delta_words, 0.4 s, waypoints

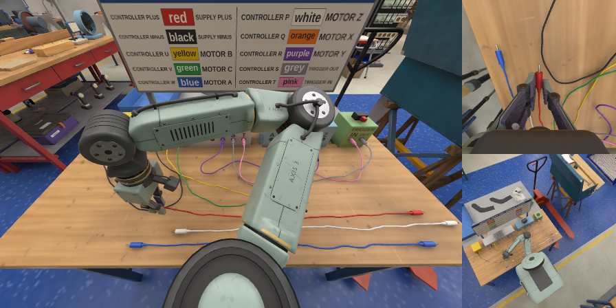R -201 407 193, -3 100 1, 13 0 99, 11. Base. Head 0 46. Camera 478, 0 72 69, 100 0 0

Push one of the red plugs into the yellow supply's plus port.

R left 44 up 41 away 44 cw 17 close 11 B500500500 E501500
